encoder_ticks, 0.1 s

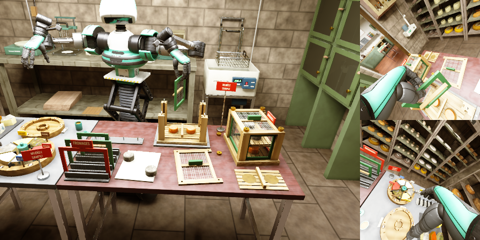R joints 90 53 -60 106 -113 93 -133, 520 -204 411, 0 0 -100, 100 -1 0, 96, tips 15 -12 123, 21 106 124, 4 106 125, -13 107 122, -28 104 102. L joints 114 94 -89 117 59 -112 86, 368 510 378, 2 1 -100, -24 -97 -2, 3, tips 16 -38 125, 21 -57 125, 4 -55 125, -13 -52 121, -28 -53 109. Torso joints 327. Base. Camera 1508 832 766, -85 -24 -47, -28 96 3
3071,2646,1366,3253,761,3107,534,96,15,-12,123,21,106,124,4,106,125,-13,107,122,-28,104,102,3348,3114,1032,3383,2714,777,3030,3,16,-38,125,21,-57,125,4,-55,125,-13,-52,121,-28,-53,109,327,0,0,2048

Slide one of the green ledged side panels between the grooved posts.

3067,2643,1372,3252,758,3111,532,96,15,-12,123,21,106,124,4,106,125,-13,107,122,-28,104,102,3387,3188,986,3374,2665,762,3033,1,15,-53,120,21,-48,122,4,-52,124,-12,-50,120,-28,-53,109,326,0,0,2048
